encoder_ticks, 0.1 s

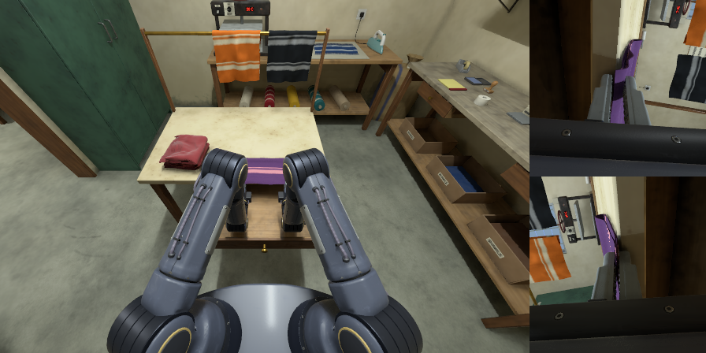R joints -24 80 -21 104 18 -77 -89, 607 -101 805, 99 0 -17, -17 0 -99, 3. L joints -24 80 -22 104 18 -76 -89, 607 100 803, 99 -1 -17, 17 0 99, 12. Torso joints 499. Base. Head 0 50. Camera 50 0 1508, 64 0 -77, 0 -100 0
1777,2953,1805,3236,2257,1176,1034,3,1772,2954,1798,3235,2253,1183,1040,12,499,0,0,2048,2048,2616

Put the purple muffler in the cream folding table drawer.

1778,2952,1806,3237,2256,1180,1034,0,1771,2945,1798,3240,2250,1188,1043,24,499,0,0,2048,2049,2616
